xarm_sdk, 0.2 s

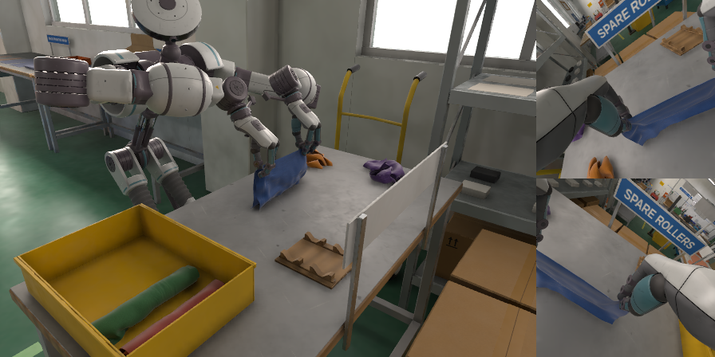R 687 -108 982, -3 0 -100, 100 0 -3, 0, tips 20 47 154, 32 62 155, 6 63 155. L 685 122 983, -3 0 -100, -100 0 3, 0, tips 19 -48 154, 29 -65 155, 5 -63 155. Base. Camera 1386 -961 1465, -56 71 -42, 78 62 1
right.set_servo_cartesian([687.2, -108.2, 982.4, -178.4, 0.2, 90.1])
right.set_gripper_position(0)
right.move_thumb(20.2, 46.8, 153.9)
right.move_index(32.3, 61.5, 154.6)
right.move_middle(6.3, 63.3, 154.9)
left.set_servo_cartesian([684.9, 122.5, 982.6, 178.5, 0.2, -89.8])
left.set_gripper_position(0)
left.move_thumb(19.3, -48.1, 153.7)
left.move_index(28.9, -64.9, 155.2)
left.move_middle(5.0, -63.1, 154.5)
base.move(0.0, 0.0, 0.0)

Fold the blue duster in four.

right.set_servo_cartesian([707.1, -108.5, 967.4, -176.7, 0.6, 90.1])
right.move_thumb(25.1, 78.2, 140.5)
right.move_index(28.1, 42.2, 145.6)
right.move_middle(7.1, 52.7, 149.4)
left.set_servo_cartesian([704.7, 122.2, 966.7, 176.4, 0.1, -89.8])
left.move_thumb(24.7, -81.0, 139.4)
left.move_index(29.0, -43.3, 145.1)
left.move_middle(6.5, -52.3, 148.8)
base.move(0.1, -0.1, 0.0)
